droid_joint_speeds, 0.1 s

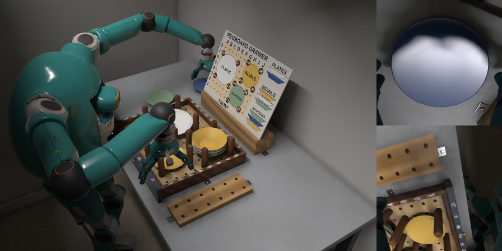R joints 74 82 -53 118 -81 94 35, 386 -289 164, -1 1 -100, -94 -33 1, 126, tips 0 -83 141, 12 82 142, -12 82 142. L joints 86 70 -98 62 -71 69 -38, 528 479 25, -2 1 -100, 73 -69 -2, 126, tips 0 86 139, 12 -85 140, -12 -85 140. Torso joints 481. Base. Camera 486 -1063 974, -3 78 -62, 100 2 -2

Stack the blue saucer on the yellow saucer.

[0.00, 0.00, 0.00, 0.00, 0.00, 0.00, 0.00, 0.00, 0.000, 0.000, 0.000, 0.000, 0.000, 0.000, 0.000, 0.000, 0.000, -0.05, -0.01, 0.00, 0.00, -0.01, -0.05, 0.00, 0.00, 0.000, 0.000, 0.000, 0.000, 0.000, 0.000, 0.000, 0.000, 0.000, 0.000, 0.000, 0.000, 0.00]
